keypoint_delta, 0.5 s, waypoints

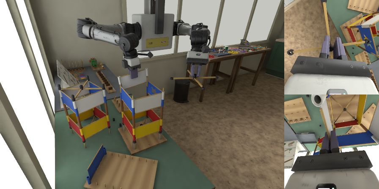R -47 318 782, 9 99 5, 45 0 -89, 2. L 253 285 715, -11 88 -46, -97 -1 23, 14. Camera 676, 0 48 87, 100 1 0

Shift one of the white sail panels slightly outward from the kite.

R497498502503501497501501506 L500500500514500497486500503
